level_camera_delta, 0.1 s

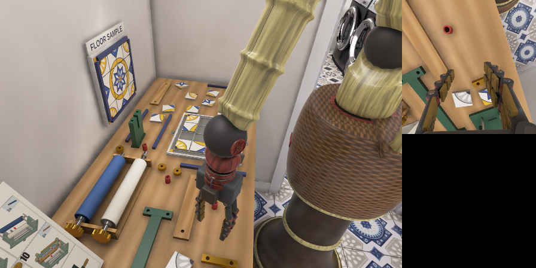R 50 568 364, -2 100 -1, 83 1 -55, 62. Base. Camera 646, 2 62 79, 100 -3 0

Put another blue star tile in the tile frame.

R496508442497478500500 B500500500
